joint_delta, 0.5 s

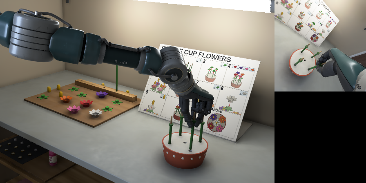R joints 95 118 -107 58 120 -43 -46, 158 -818 148, 1 -10 -100, 88 -48 6, 0, tips 16 41 123, 23 53 125, 6 54 124, -10 43 56, -22 42 51. Torso joints 752. Base. Camera -699 -898 543, 90 26 -34, 29 -96 3

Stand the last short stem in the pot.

R520499473496505512489500t500507497i499496499m500496498r500500500l501499501
